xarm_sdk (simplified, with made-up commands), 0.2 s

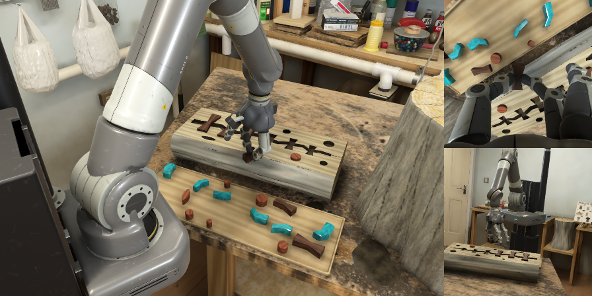R 516 210 160, 0 6 -100, 4 100 6, 8, tips 0 -17 176, 30 102 173, 0 14 178, -30 98 175. Base. Camera -34 -510 794, 43 70 -57, 85 -52 0
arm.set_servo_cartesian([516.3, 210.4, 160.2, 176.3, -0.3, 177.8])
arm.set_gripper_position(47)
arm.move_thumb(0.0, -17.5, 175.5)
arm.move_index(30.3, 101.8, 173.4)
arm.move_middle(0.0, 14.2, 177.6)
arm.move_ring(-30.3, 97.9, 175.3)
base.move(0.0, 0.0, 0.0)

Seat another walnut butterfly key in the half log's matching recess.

arm.set_servo_cartesian([572.4, 200.4, 165.0, 176.3, -0.3, 187.3])
arm.set_gripper_position(0)
arm.move_thumb(0.0, -9.7, 172.0)
arm.move_index(30.3, 97.8, 175.4)
arm.move_middle(0.0, 0.6, 172.1)
arm.move_ring(-30.3, 97.3, 175.6)
